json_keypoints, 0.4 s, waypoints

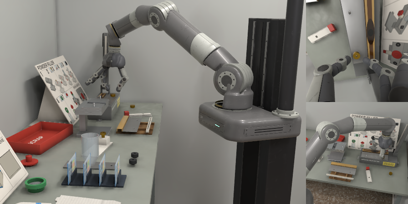R 361 -643 123, 4 -3 -100, 83 -55 5, 34, tips 0 -30 175, 30 125 157, 0 27 178, -30 125 157. Base. Camera 819 1273 493, -32 -92 -22, -94 33 2
{"arm": {"points": [355.8, -639.9, 242.6, 338.3, -628.8, 121.4, 383.0, -658.2, 124.1], "thumb": [0.0, -29.6, 175.4], "index": [30.3, 124.6, 157.1], "middle": [0.0, 27.3, 178.0], "ring": [-30.3, 124.8, 156.9]}, "base": [0.0, 0.0, 0.000]}

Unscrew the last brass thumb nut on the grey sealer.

{"arm": {"points": [356.1, -640.2, 219.5, 338.6, -629.1, 98.3, 383.5, -658.5, 101.0], "thumb": [0.0, -29.2, 175.3], "index": [30.3, 124.6, 157.2], "middle": [0.0, 27.1, 177.9], "ring": [-30.3, 124.5, 157.1]}}
